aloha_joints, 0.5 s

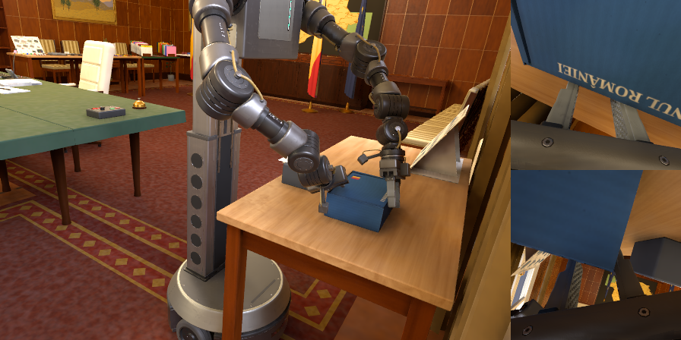R joints 42 36 -84 76 -28 27 -6, 449 -103 77, -2 88 -47, -84 -27 -47, 33. L joints 66 -10 -118 41 -29 -1 -35, 622 -80 65, 30 -37 -88, 9 93 -36, 36. Torso joints 898. Base. Camera 771 -1060 469, -51 79 -35, 83 56 7
[1.160, -0.169, -2.067, 0.709, -0.504, -0.022, -0.611, 0.33, 0.739, 0.631, -1.475, 1.333, -0.485, 0.468, -0.096, 0.30, 0.898, 0.000, 0.000, 0.000]

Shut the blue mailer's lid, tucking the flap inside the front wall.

[1.284, -0.061, -1.984, 0.942, -0.620, -0.103, -0.496, 0.33, 0.774, 0.665, -1.489, 1.421, -0.483, 0.416, -0.035, 0.28, 0.898, 0.000, 0.000, 0.000]
